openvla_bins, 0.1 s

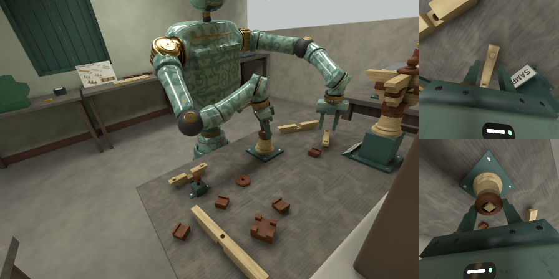R 242 -32 819, 31 82 49, -6 -50 87, 56. L 533 -57 860, 11 86 50, 87 16 -47, 40. Base. Camera 510, -11 -86 -50

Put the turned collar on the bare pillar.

128 131 129 128 128 128 106 128 128 128 128 128 128 92 128 128 128
